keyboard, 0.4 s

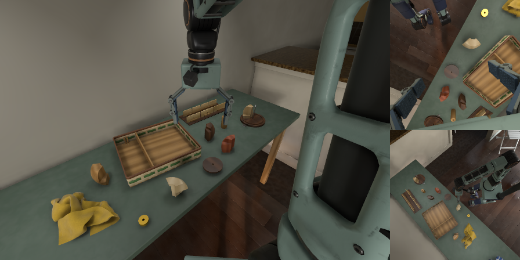R 14 301 445, 0 100 0, -100 0 5, 138. Base. Camera 643, -1 60 80, 100 1 0

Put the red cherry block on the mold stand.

B 38 -50 4.2
